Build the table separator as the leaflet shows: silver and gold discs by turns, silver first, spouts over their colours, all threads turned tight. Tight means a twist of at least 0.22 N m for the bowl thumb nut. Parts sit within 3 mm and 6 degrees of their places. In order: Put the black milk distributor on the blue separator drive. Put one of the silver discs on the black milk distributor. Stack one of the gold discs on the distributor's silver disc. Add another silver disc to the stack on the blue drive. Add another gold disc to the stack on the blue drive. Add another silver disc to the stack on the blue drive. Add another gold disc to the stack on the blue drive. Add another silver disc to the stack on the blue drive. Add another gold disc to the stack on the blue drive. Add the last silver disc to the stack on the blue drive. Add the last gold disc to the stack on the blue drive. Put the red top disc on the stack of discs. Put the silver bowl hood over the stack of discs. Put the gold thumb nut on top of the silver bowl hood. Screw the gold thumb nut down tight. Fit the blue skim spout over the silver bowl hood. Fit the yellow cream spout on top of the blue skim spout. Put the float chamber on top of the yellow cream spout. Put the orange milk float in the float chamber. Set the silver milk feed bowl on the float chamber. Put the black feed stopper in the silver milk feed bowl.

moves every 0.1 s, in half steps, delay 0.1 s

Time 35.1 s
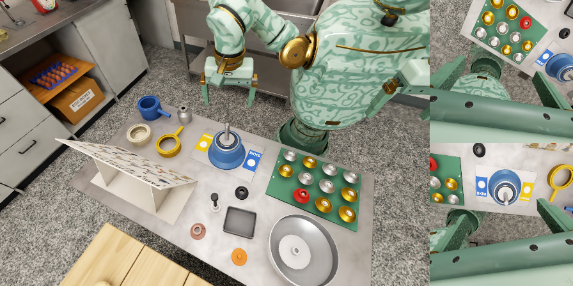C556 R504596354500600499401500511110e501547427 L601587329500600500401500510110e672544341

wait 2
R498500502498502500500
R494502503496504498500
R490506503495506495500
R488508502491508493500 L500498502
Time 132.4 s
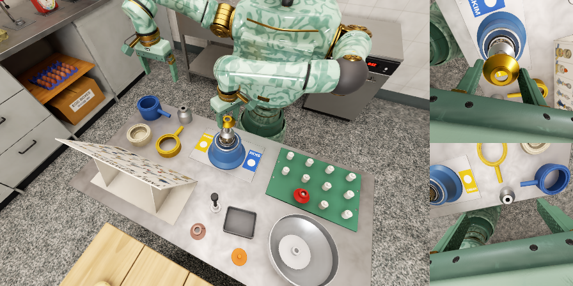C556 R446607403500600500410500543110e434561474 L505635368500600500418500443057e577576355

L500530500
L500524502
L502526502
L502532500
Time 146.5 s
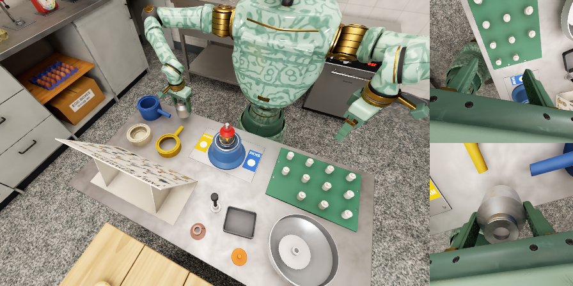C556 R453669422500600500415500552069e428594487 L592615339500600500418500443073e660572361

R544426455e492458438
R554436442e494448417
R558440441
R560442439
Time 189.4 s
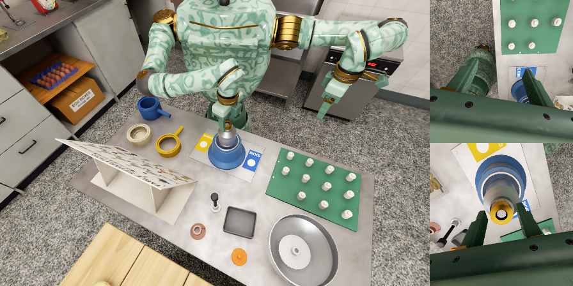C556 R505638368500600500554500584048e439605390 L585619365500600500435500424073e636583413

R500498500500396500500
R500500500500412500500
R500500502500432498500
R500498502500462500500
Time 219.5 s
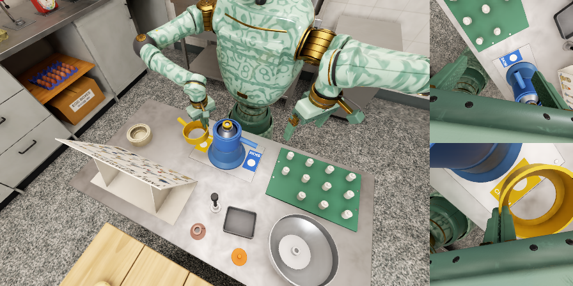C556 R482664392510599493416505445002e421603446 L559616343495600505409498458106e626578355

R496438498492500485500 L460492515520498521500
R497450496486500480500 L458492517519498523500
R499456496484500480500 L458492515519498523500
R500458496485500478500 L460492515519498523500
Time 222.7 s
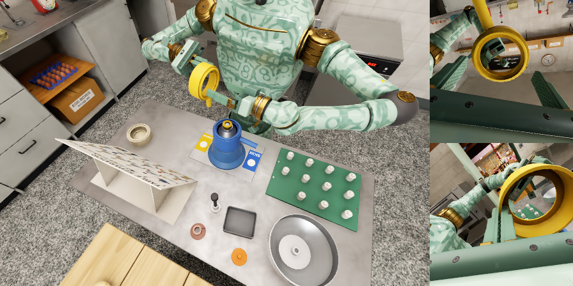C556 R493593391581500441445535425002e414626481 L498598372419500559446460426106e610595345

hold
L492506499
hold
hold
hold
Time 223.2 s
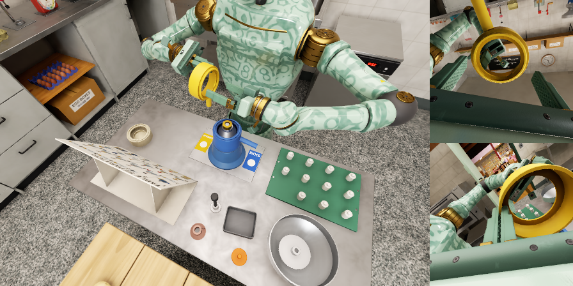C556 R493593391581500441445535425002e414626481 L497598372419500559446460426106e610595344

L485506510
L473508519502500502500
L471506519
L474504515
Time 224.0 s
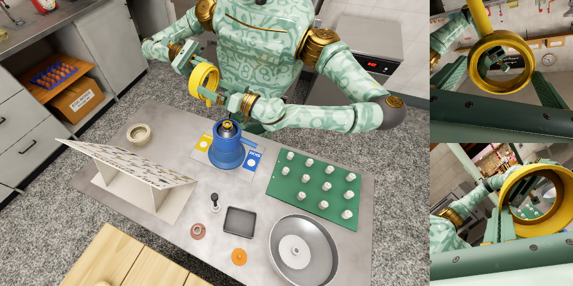C556 R493593391581500441445535425002e414626481 L490599377419499559446460426106e603597342

L496504500
hold
L496502500
L498500500
L500498500
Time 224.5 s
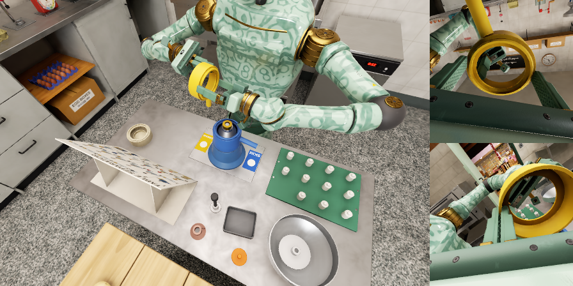C556 R493593391581500441445535425002e414626481 L490599377419499559446460426106e603597342

hold
hold
hold
L496504500500500498460
L496502500500500498460
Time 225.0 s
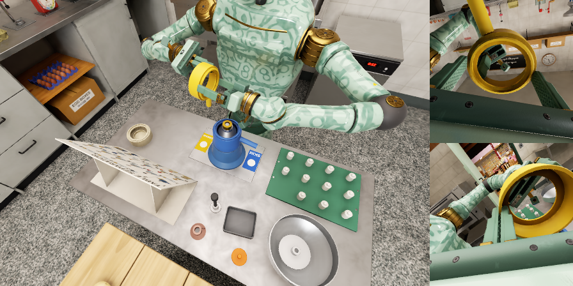C556 R493593391581500441445535425002e414626481 L491599377419499559446460426106e603597342

L496502500500500500460
L496502500500500500490
L496502500500500500490
L496502500500500500490
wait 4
R492506499500500500526
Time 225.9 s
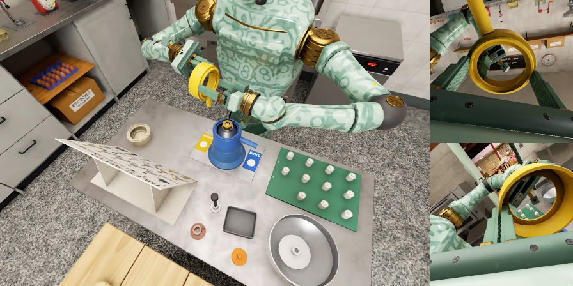C556 R494593391581500441445535425002e414626481 L491599377419500559447460426099e603597342

hold
hold
hold
R488504502
R479504509
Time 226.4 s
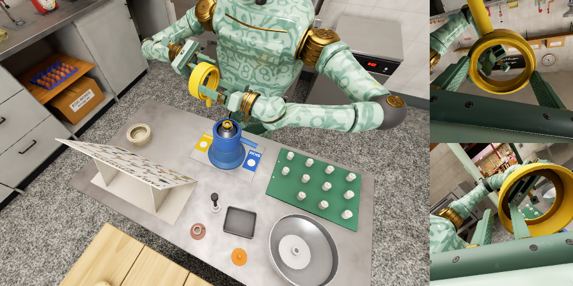C556 R494593391581500441445535425028e414626481 L491599377419499559447460426099e603597342

R467504518
R459504525
R450506530502500500500
R441510533506500501500
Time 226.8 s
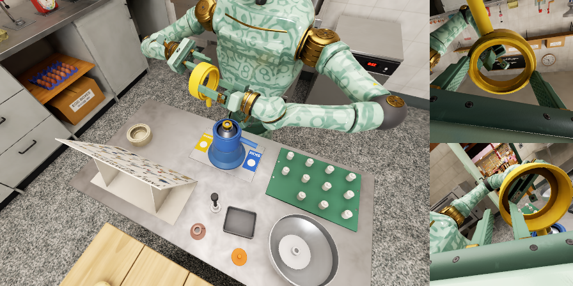C556 R490593394581500441445535425028e414627487 L491599377419499559447460426099e603597342

R436518526512500503500 L498502498505500493500
R434530516517500508500 L500502496510500481500
R433540504521500509500 L502500496514500471500
R434544496525500509500 L503500494516498468500e533452512
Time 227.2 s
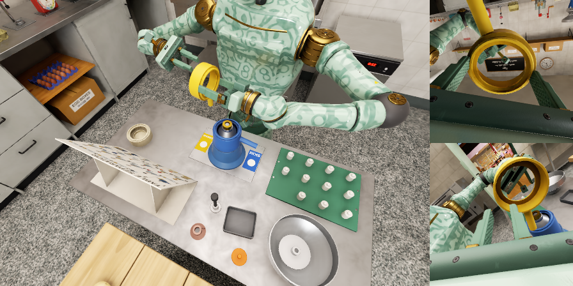C556 R478595400580505441444538427028e413623498 L491599377419501559445464425099e604594342

R436548494531502514500 L501502494516496466500
R436550494534504516500 L503502494516496466500
R434550494538506517500 L505502495516494466500
R434550496542508519500 L505504495519494464500
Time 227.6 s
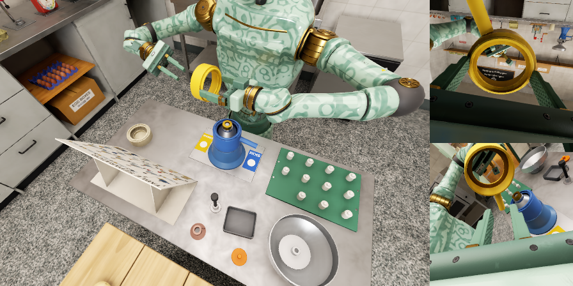C556 R463605399578527443438548438028e411617499 L493598376420515558440490420099e605583343

R434552496546512522500 L503506494519492460500
R434554496549516524500 L503508492519490460500
R432552497549518526500 L505510493519486458500e523452523
R432550497549520528500 L505514493520484456500e521444527
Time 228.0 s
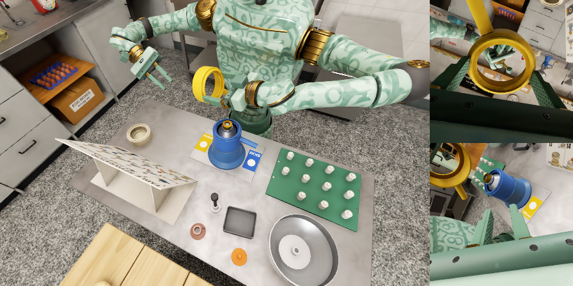C556 R451614399569552450428555458028e409609495 L494599375422528557445515418099e604573346

R430550497549522530500 L503516494520482454500e515448526
R430548497544522532500 L501516494520480452500e516464520
R432548497540524531500 L503516494520476452500e518478516
R432546497538524531500 L503518494520472452500e518480516
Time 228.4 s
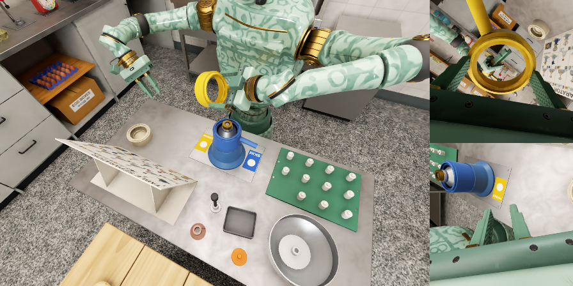C556 R437624398548581465413548490028e407602487 L496601374427544553466544417099e602561350

R432546497535522529500 L503518494520470450500e514478516
R434548496529520528500 L501518494520468450500e510480513
R438550496523518525500 L503518494518464452500e510482513
R442552495519516523500 L503516494516462454500e511486511
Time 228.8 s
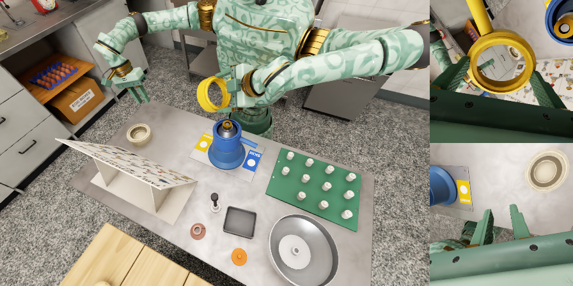C556 R421635398521597485405524519028e408598478 L498605373437563546508564423099e598555352

R446556493516514520500 L503518494516460454500e507488509
R453560492512512518500 L503518494514458453500e503492506
R459566491510510513500 L503518494512456455500e505494505
R467568490507506509500 L503520492509454459500e506498503
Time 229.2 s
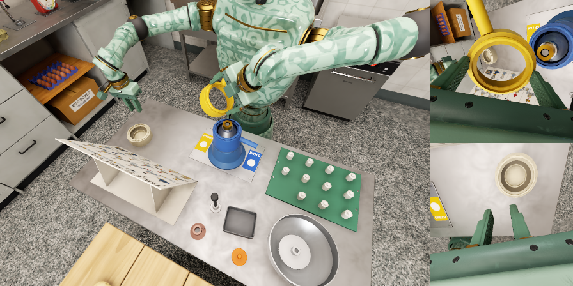C556 R409646398505600496405506532028e409600472 L499608372450578537551562440099e593551354

R471568490503504506500 L503520492507454463500e506500501
R475570489 L503520494504456464500e504504499
R477568487 L503518494502456466500e502506496
R477566487 L503518494502456468500e501494504
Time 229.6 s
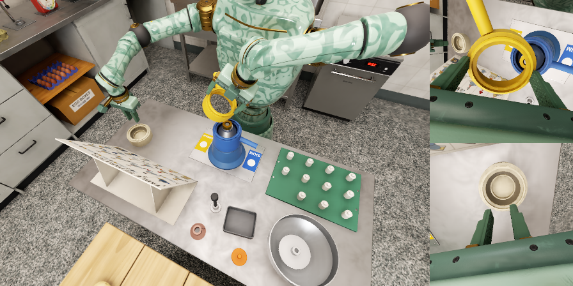C556 R403659396499600501407499536028e411606468 L501612371463589527583544467099e588549354

R483550490 L503518494502456470500e501486510
R493528495 L502518496499458474500e501492506
L500516496497460475500e501492506
L500516496495462477500e501494504
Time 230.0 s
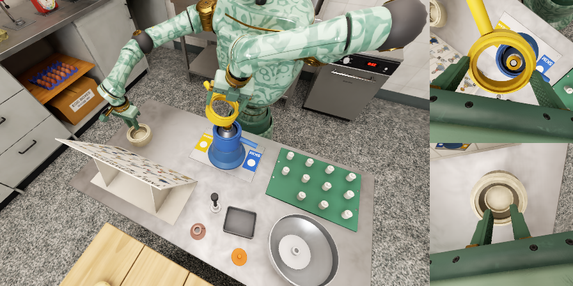C556 R400669395500600501407500536028e412611466 L502615370476596517597524498099e581547356

L500516496495464479500e504496502
L500516496494466481500
L500516496494468483500
L500516496494468485500
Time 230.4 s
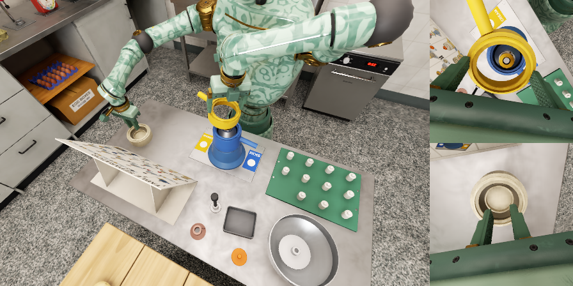C556 R400669395500600500407500536028e412611466 L503618369488599508597509524099e574545358

L499516496492468485500e506500499
L499516496492470485500e504504497
L499516496493478489500
L496516498497490496500
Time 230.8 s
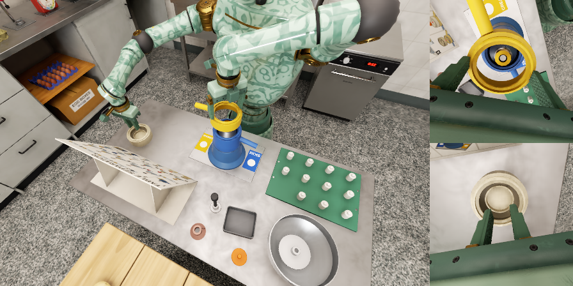C556 R400669395500600500407500536028e412611466 L504621368498600501588501547099e569545359

L496512500
hold
hold
hold
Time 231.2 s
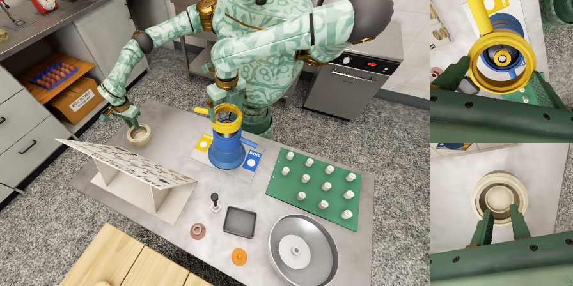C556 R400669395500600500407500536028e412611466 L504624368500600500586500551099e567545360

hold
L496502498500498500500
R497506496
hold
hold
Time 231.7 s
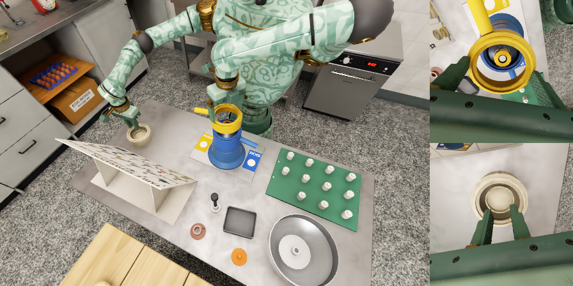C556 R400669394500600500407500536028e412611466 L504624368500600500586500551099e567545360

hold
L500522498
L504542499500502500500
L502548498
L498542498
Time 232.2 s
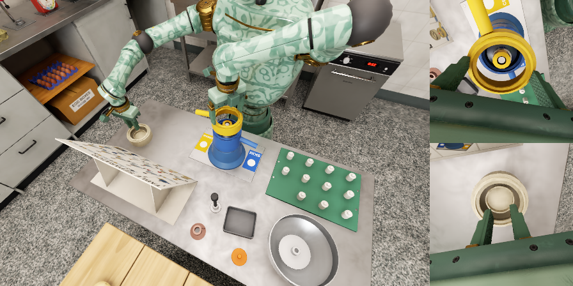C556 R400669394500600500407500536028e412611466 L504627368500600500586500551099e567547358

L496532500
L496522500
L496512498
hold
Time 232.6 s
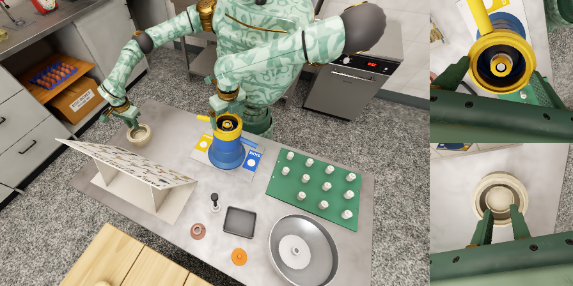C556 R400669394500600500407500536028e412611466 L505634368500600500586500551099e565550356

hold
hold
R496504498500500500540 L496502500500500498510
R496504498500500500540 L496502498500500498504
R496504498500500498540
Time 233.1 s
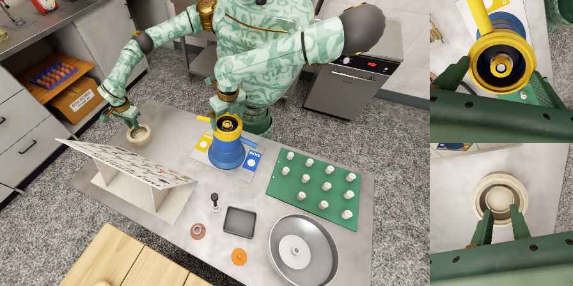C556 R400669394500600500407500536032e412611466 L505635368500600500586500551109e565550356

R496504498500500498540
R496504498500500500538
hold
hold
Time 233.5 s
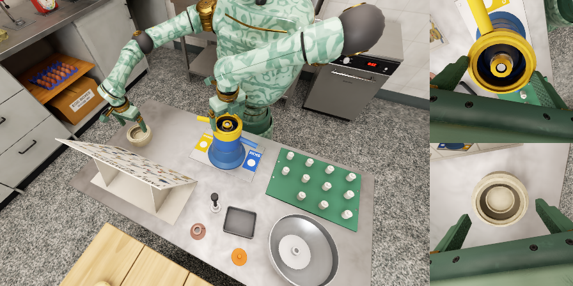C556 R400669394500600500407500536106e412611466 L505635368500600500586500551103e565550356

hold
R496510500 L496500500
R496520500 L496492500
R496520498 L496482500
R496512498 L496470498
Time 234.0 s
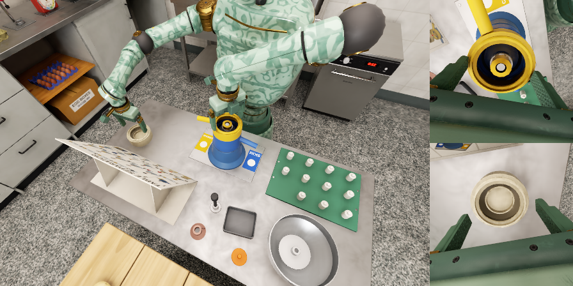C556 R400670395500600500407500536106e412612466 L505634368500600500586500551103e565549357

L509464493
L534468488
L559474479e607506479
L580482472500500500500e633530468
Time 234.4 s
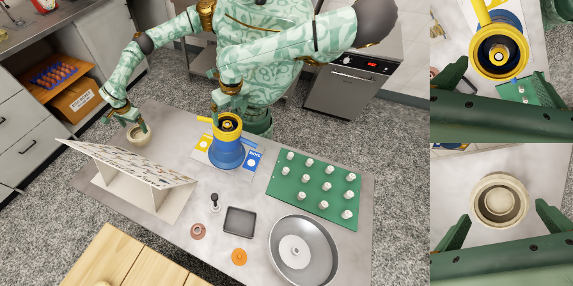C556 R400671395500600500407500536106e413612466 L509627367500600500586500551103e571546358

L593490469e644542474
L597492468e647554482
L595490470e644566492
L597490468e642570506
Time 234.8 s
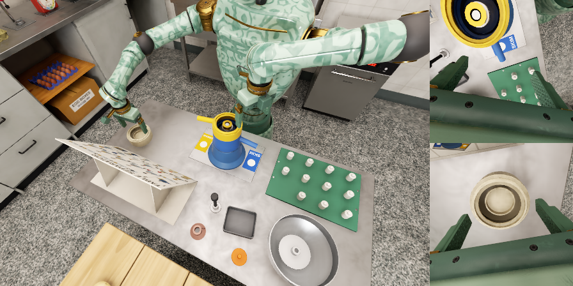C556 R400671394500600500407500536106e413612466 L526624362499600500586501551103e595554352

L597492468e637576517
L597490470e632584527
L597490470e620586537
L595490468e609590544
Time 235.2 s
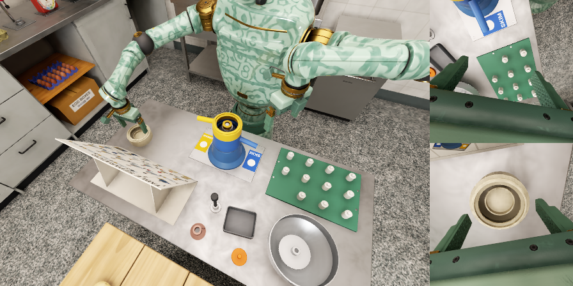C556 R400671394500600500407500536106e413612466 L550620354499600500586501551103e619567354

L595490468e599594549
L595492470e584590553
L595492470
L593492469
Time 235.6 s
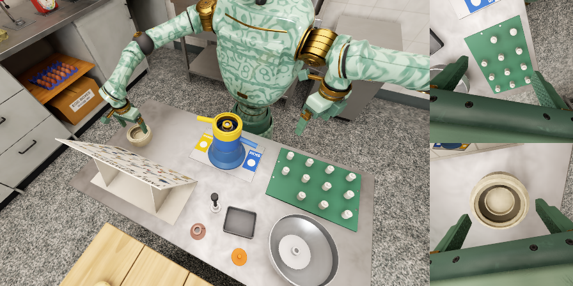C556 R400671394500600500407500536106e413612466 L572618348499600501586501550103e636583362

Re498492500 L580494474e548566552
L563496478e539546545
Re498492500 L551496482499498496500e533522544
L524498489
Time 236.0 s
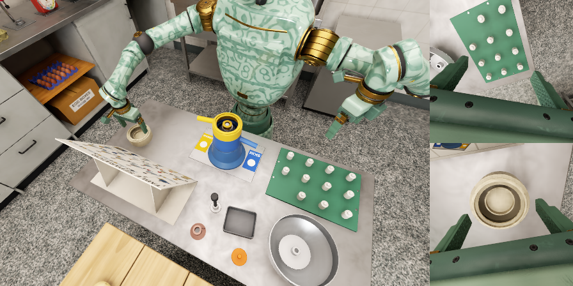C556 R400671394500600500407500536106e413612466 L591615342499600501586500550103e645594370

hold
L494504497
hold
hold
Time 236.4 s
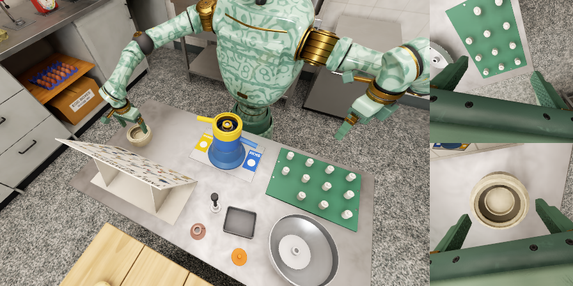C556 R400671394500600500407500536106e413612466 L595615341500600500586500551103e646594372

R496508498
R500520498
R504530499
R502532498
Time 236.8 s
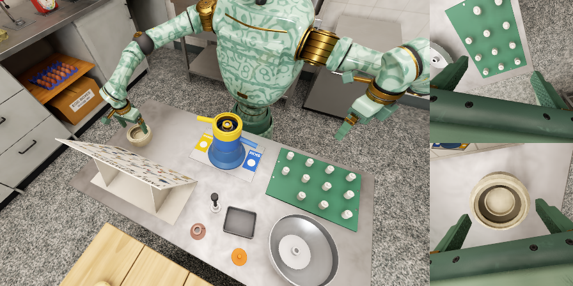C556 R400672394500600500407500536106e413613466 L595615341500600500586500551103e646594372

R498530500
R496520498
hold
hold
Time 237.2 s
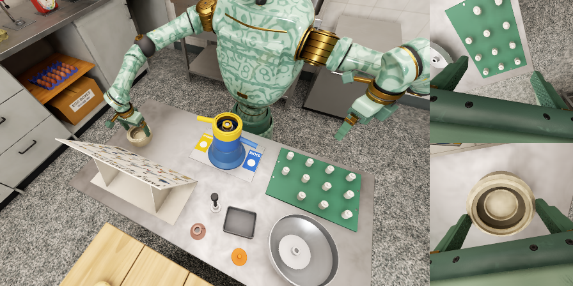C556 R401678395500600500407500536106e413615465 L595615341500600500586500551103e646594372

hold
R496504500500500500460
R496504500500500500460
R496506498500500500490
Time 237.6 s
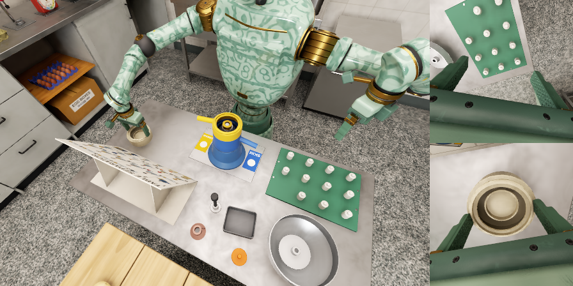C556 R401678395500600500407500536099e413615465 L595615341500600500586500551103e646594372

R496506498500500500490
R500488498500500500490
R504456497
R521434491
R546428486
